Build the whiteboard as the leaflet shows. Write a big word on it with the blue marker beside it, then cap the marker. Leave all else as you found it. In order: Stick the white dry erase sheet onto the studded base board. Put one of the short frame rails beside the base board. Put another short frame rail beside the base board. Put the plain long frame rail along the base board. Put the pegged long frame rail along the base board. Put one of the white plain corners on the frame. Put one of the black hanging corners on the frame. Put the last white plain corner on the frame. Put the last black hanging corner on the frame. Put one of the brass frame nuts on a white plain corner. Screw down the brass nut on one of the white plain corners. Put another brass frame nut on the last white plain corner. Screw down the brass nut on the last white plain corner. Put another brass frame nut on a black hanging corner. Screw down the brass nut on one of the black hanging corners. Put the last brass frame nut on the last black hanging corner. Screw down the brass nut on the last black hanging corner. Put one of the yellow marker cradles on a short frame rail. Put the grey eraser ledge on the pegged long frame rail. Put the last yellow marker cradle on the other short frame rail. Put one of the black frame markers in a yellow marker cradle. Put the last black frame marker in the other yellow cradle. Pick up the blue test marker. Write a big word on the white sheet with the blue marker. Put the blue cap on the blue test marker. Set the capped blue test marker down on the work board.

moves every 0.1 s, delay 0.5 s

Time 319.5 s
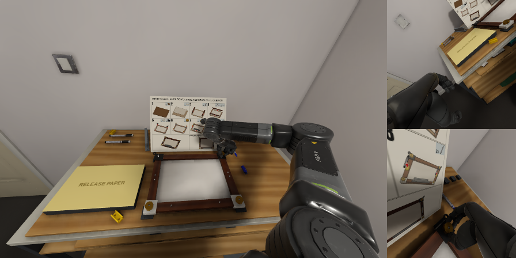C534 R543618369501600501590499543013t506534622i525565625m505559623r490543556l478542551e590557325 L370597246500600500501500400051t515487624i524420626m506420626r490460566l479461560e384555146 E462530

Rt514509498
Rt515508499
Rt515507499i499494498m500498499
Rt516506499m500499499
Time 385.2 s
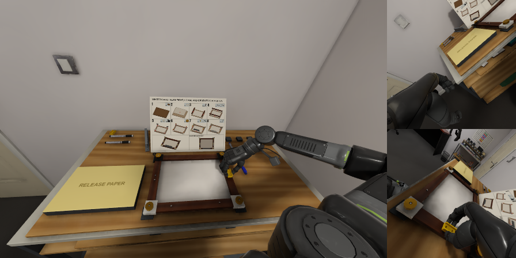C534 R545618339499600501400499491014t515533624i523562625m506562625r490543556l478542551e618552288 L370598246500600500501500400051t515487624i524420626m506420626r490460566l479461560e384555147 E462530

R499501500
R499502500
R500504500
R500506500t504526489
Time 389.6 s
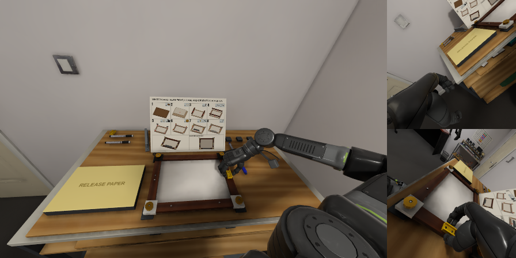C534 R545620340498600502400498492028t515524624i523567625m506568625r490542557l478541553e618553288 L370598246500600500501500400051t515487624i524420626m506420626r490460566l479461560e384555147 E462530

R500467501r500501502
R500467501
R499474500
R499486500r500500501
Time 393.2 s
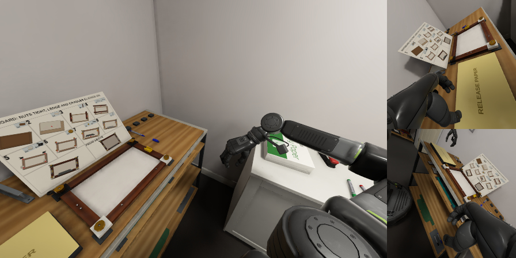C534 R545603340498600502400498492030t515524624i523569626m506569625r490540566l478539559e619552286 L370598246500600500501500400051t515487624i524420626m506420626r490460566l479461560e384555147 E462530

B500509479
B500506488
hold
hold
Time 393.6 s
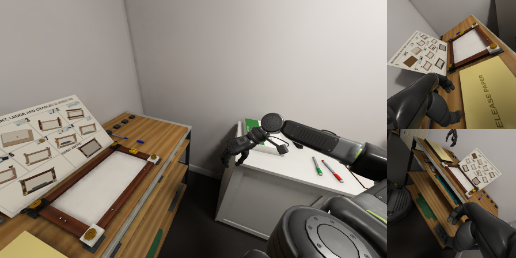C534 R545603340498600502400498492030t515524624i523569626m506569625r490540566l478539559e619552288 L370598246500600500501500400051t515487624i524420626m506420626r490460566l479461560e386555146 E462530

hold
hold
hold
hold
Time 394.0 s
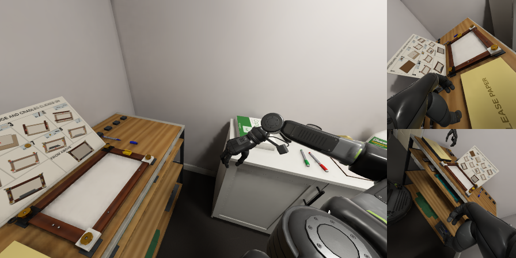C534 R545603340498600502400498492030t515524624i523569626m506569625r490540566l478539559e619552286 L370598246500600500501500400051t515487624i524420626m506420626r490460566l479461560e384555147 E462530

E510500
E534500
E567500
E598500
E619500
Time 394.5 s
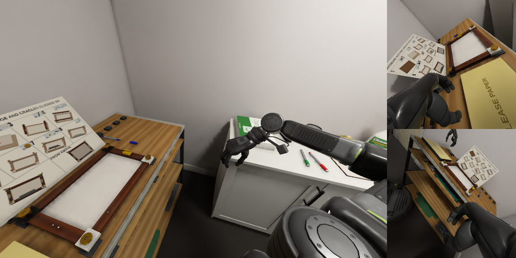C534 R545603340498600502400498492030t515524624i523569626m506569625r490540566l478539559e619552286 L370598246500600500501500400051t515487624i524420626m506420626r490460566l479461560e384555147 E462530

E624500
E611500
E583500
E549500
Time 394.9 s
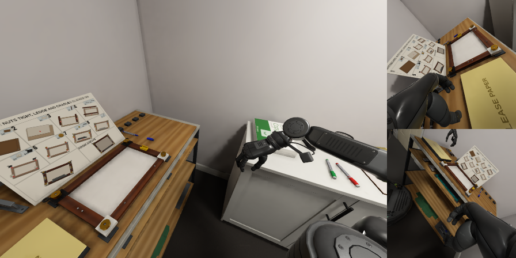C535 R564603330499600502400498509030t515524624i523569626m506569625r490540566l478539559e627552264 L376598268500600500484500401051t515487624i524420626m506420626r490460566l479461560e372555167 E472530

hold
hold
hold
hold
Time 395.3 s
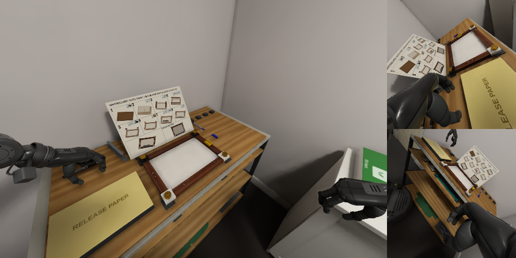C535 R609603279500600502420498560030t515524624i523569626m506569625r490540566l478539559e629551190 L416597325500600500434500425051t515487624i524420626m506420626r490460566l479461560e361555241 E504530

hold
hold
L499502508t500496501i500504500m500504500
L497504517501500499500t500490501i500510500m500510500
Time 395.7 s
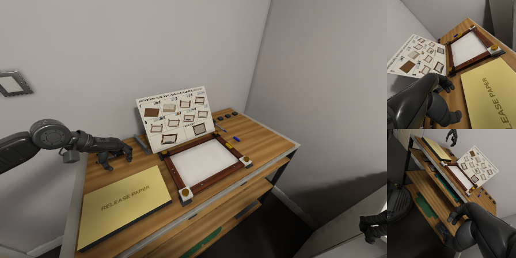C535 R613603271500600502425498566030t515524624i523569626m506569625r490540566l478539559e626551180 L424597331500600500429500430051t515487624i524420626m506420626r490460566l479461560e362555252 E508530

L494508531502501498500t500488500i500512500m500512500
L492510542503501497500t500496500i500501500m500501500
L490513549503501497500t500496499i500503499m500502499r500500499l500500499
L490513552503501497500t500499500i500503500m500503500r500500501l500501500
L490513553503501497500t500499500i500502500m500502500l500501500
L490512554504500497500t500497500i500501500m500502500r500500499l500500499
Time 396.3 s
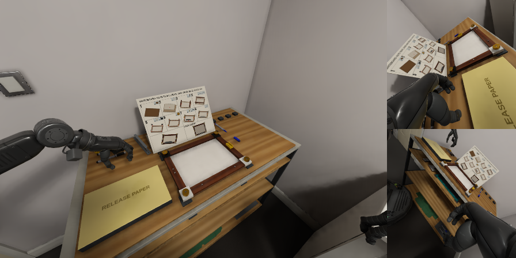C535 R613603271500600502425498566030t515524624i523569626m506569625r490540566l478539559e626551180 L424598334500600501429501430044t515483625i524424626m506424626r490460566l479461560e363555254 E508530

L492512554504500497500t500498500i500502500m500502500r501500500l500499500e524509539
L495511552504501497500t500497499m500502499r500500499e527507538
L499510549504501497500t500497499m500502499r500500499l501500499
L502510543503500498500t500498500m500501500r499500500l501500500
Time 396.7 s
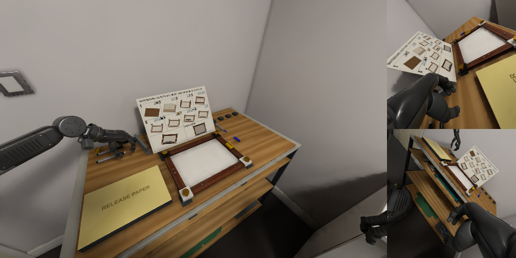C535 R613603270500600502425498566030t515524624i523569626m506569625r490540566l478539559e626551180 L420603353505600504428506431030t515476624i524431625m506430625r490460565l479461559e367558266 E508530

L504511529502500499500t500498500i500501500m500501500r500500499l500500499
L503511516t500498500r500500498l500500498
L501507507t500501500i500499500m500500501r500500501l500500501
L500503502500500501500i500499500
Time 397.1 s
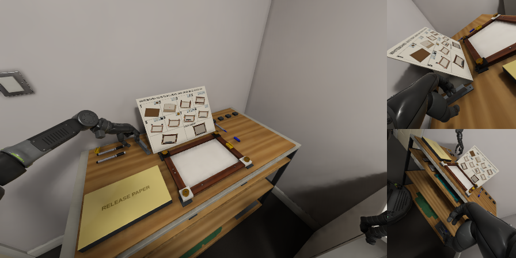C535 R613603270500600502425499566030t515524624i523569626m506569625r490540566l478539559e626551180 L417608375510599508427513433026t515474624i524433625m506433625r490460566l478461559e377562282 E508530

L500501500m500499500
hold
hold
hold
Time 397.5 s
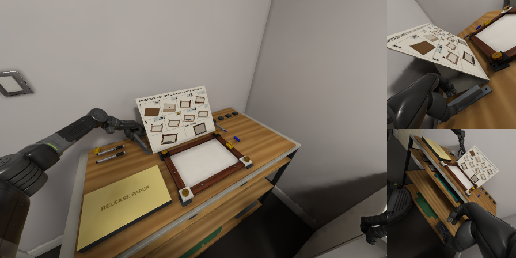C536 R613602270500600502425499566030t515524624i523569626m506569625r490540566l478539559e626551179 L418614388512599510427516433021t515471624i524435625m506434625r490460564l478461558e388566293 E508530

L499499500
L498499500
hold
L499500500
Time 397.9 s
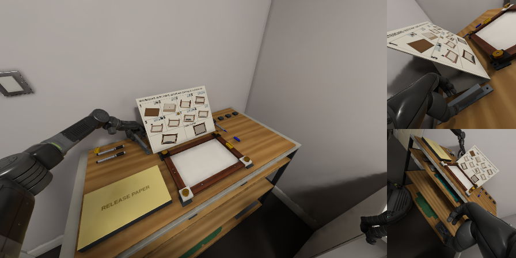C536 R613602270500600502425499566030t515524624i523569626m506569625r490540566l478539559e626551180 L418614389511599510427515433024t515473624i524434625m506433625r490460566l479461560e389566293 E508530

hold
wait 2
L501502500498500502500
L501505500496500504500
L502509501494499507500
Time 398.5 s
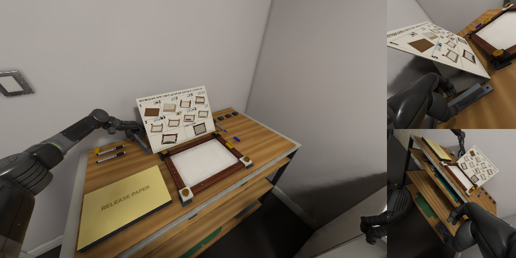C536 R613602270500600502425499566030t515524624i523569626m506569625r490540566l478539559e626551180 L418614389511599510427515433024t515473624i524434625m506433625r490460566l479461560e389566294 E508530

L502512501493499508500
L502512500495500506500
L501510500498500503500
L500508500499500501500
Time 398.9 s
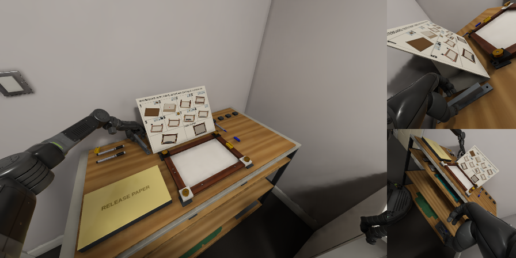C536 R613602270500600502425499566030t515524624i523569626m506569625r490540566l478539559e626551180 L418616389509599508427512433024t515473624i524434625m506433625r490460566l479461560e390566295 E508530

L500505500
L499502499
hold
hold
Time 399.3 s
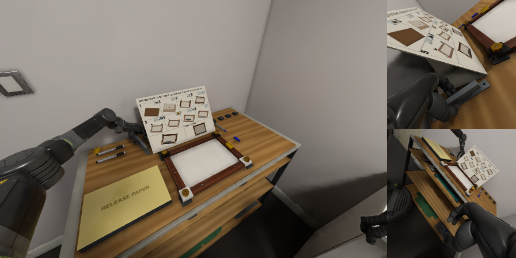C536 R613603270500600502425499566030t515524624i523569626m506569625r490540566l478539559e625551179 L418620389501600501427501432024t515473624i524434625m506433625r490460566l479461560e394565298 E508530

L500499500t500498500i500503500m500502500
Lt500496500i500505500m500504500
Li500505500m500504500
Lt500497500i500506500m500504500
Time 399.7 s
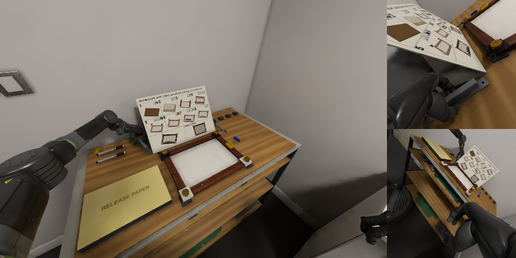C536 R613602270500600502425499566030t515524624i523569626m506569625r490540566l478539559e626551180 L418622389500600500427500432024t515473624i524434625m506433625r490460566l479461560e395566298 E508530

Lt500497500i500506500m500504500
Lt500497500i500506500m500504500
Lt500497500i500506499m500505500
Lt500497500i500506499m500505500
Lt500497500i500505500m500505500
